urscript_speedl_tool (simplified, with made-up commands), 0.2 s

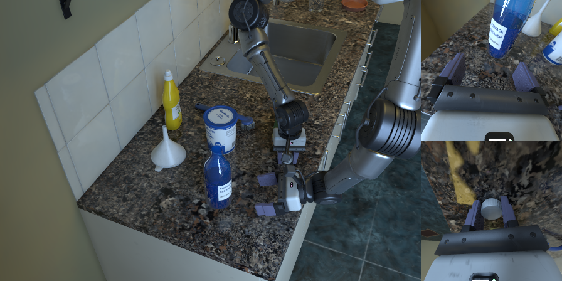R 203 965 982, 0 100 0, -100 0 5, 35. L 103 905 779, -96 26 14, 15 0 99, 94. Base. Camera 980, -3 67 74, 100 4 0

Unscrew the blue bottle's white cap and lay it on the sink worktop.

right: speedl(in_tool([0.001, -0.001, 0.010, 0.00, 0.02, 0.00]), a=5)
right: rq_move(113)
left: speedl(in_tool([-0.004, -0.009, -0.011, -0.04, -0.01, 0.01]), a=5)
left: rq_move(0)
set_base([0.000, 0.000, 0.00])
